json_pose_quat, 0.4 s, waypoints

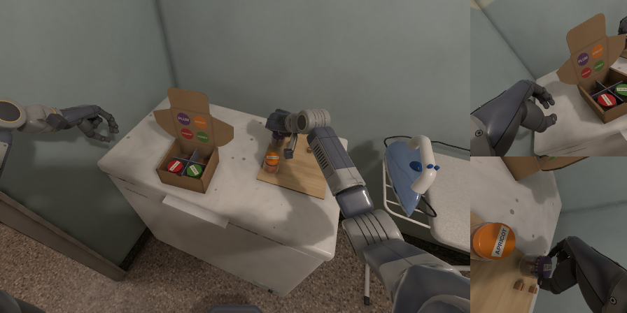R 712 -164 96, 49 -29 -82, 51 86 0, 28, tips 16 16 124, 15 75 126, 6 44 64, -10 41 57, -21 41 52. L 584 376 207, 14 -25 -96, -94 27 -21, 17, tips 15 -31 124, 24 -63 126, 6 -63 125, -10 -40 66, -22 -39 59. Base. Head 0 49. Camera 113 1 659, 65 0 -76, 0 -100 0
{"right": {"position": [0.712, -0.164, 0.096], "rotation": [0.291, 0.254, 0.919, -0.079], "gripper": 0.028, "thumb": [0.016, 0.016, 0.124], "index": [0.015, 0.075, 0.126], "middle": [0.006, 0.044, 0.064], "ring": [-0.010, 0.041, 0.057], "little": [-0.021, 0.041, 0.052]}, "left": {"position": [0.584, 0.376, 0.207], "rotation": [0.020, 0.585, -0.798, 0.145], "gripper": 0.017, "thumb": [0.015, -0.031, 0.124], "index": [0.024, -0.063, 0.126], "middle": [0.006, -0.063, 0.125], "ring": [-0.010, -0.040, 0.066], "little": [-0.022, -0.039, 0.059]}, "base": [0.000, 0.000, 0.000], "head": [0.001, 0.863]}

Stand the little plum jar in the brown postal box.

{"right": {"position": [0.666, -0.125, 0.141], "rotation": [0.296, 0.191, 0.934, -0.059], "gripper": 0.014, "thumb": [0.016, 0.031, 0.122], "index": [0.017, 0.060, 0.122], "middle": [0.006, 0.045, 0.063], "ring": [-0.010, 0.042, 0.056]}, "left": {"position": [0.583, 0.376, 0.207], "rotation": [0.018, 0.586, -0.798, 0.140], "gripper": 0.018, "thumb": [0.015, -0.030, 0.124], "index": [0.023, -0.063, 0.126], "middle": [0.007, -0.063, 0.126], "ring": [-0.010, -0.040, 0.065], "little": [-0.021, -0.039, 0.059]}, "head": [0.010, 0.847]}
